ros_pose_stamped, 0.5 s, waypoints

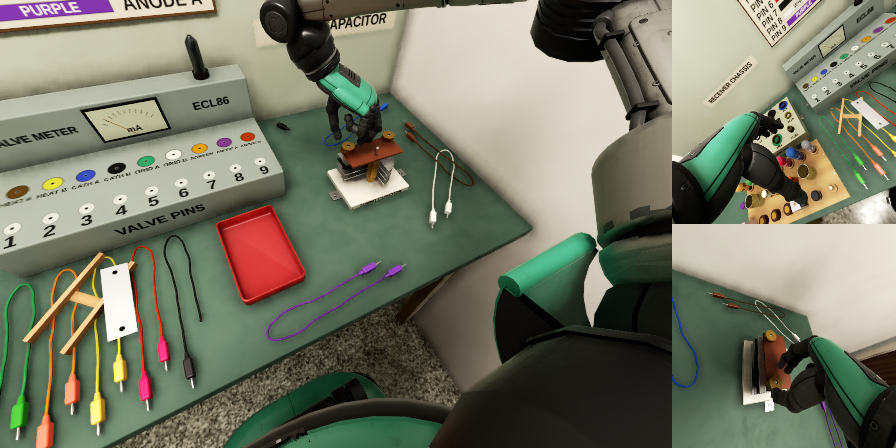R 510 -288 925, 1 0 -100, -52 -86 0, 29, tips 15 25 125, 23 69 125, 6 69 125, -10 40 66, -22 39 60. L 320 378 1071, 0 0 -100, -100 0 0, 96, tips 15 12 123, 21 -106 124, 4 -106 125, -13 -107 122, -28 -104 102. Base. Head -28 47. Camera 134 -37 1260, 49 -32 -81, -46 -89 7
right_pose: {position: {x: 0.5102, y: -0.2882, z: 0.9248}, orientation: {x: 0.963, y: -0.269, z: 0.006, w: 0.000}}
right_gripper: {position: 0.0292}
right_thumb: {thumb_x: 0.0147, thumb_y: 0.0246, thumb_z: 0.1245}
right_index: {index_x: 0.0233, index_y: 0.0690, index_z: 0.1252}
right_middle: {middle_x: 0.0060, middle_y: 0.0687, middle_z: 0.1253}
right_ring: {ring_x: -0.0101, ring_y: 0.0399, ring_z: 0.0663}
right_little: {little_x: -0.0217, little_y: 0.0388, little_z: 0.0598}
left_pose: {position: {x: 0.3198, y: 0.3780, z: 1.0711}, orientation: {x: 0.707, y: -0.707, z: 0.000, w: 0.000}}
left_gripper: {position: 0.0960}
left_thumb: {thumb_x: 0.0151, thumb_y: 0.0120, thumb_z: 0.1231}
left_index: {index_x: 0.0211, index_y: -0.1057, index_z: 0.1242}
left_middle: {middle_x: 0.0040, middle_y: -0.1062, middle_z: 0.1253}
left_ring: {ring_x: -0.0125, ring_y: -0.1069, ring_z: 0.1215}
left_little: {little_x: -0.0281, little_y: -0.1044, little_z: 0.1022}
base: {forward: 0.0000, left: 0.0000, turn_left: 0.000}
head: {pan: -0.481, tilt: 0.820}

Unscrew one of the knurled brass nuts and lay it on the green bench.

right_pose: {position: {x: 0.5079, y: -0.2857, z: 0.9025}, orientation: {x: 0.964, y: -0.265, z: 0.006, w: 0.000}}
right_gripper: {position: 0.0294}
right_thumb: {thumb_x: 0.0147, thumb_y: 0.0243, thumb_z: 0.1246}
right_index: {index_x: 0.0232, index_y: 0.0691, index_z: 0.1252}
right_middle: {middle_x: 0.0059, middle_y: 0.0689, middle_z: 0.1254}
right_ring: {ring_x: -0.0101, ring_y: 0.0399, ring_z: 0.0664}
right_little: {little_x: -0.0212, little_y: 0.0388, little_z: 0.0590}
left_pose: {position: {x: 0.3199, y: 0.3780, z: 1.0710}, orientation: {x: 0.708, y: -0.707, z: 0.000, w: 0.000}}
base: {forward: -0.0001, left: 0.0000, turn_left: 0.000}
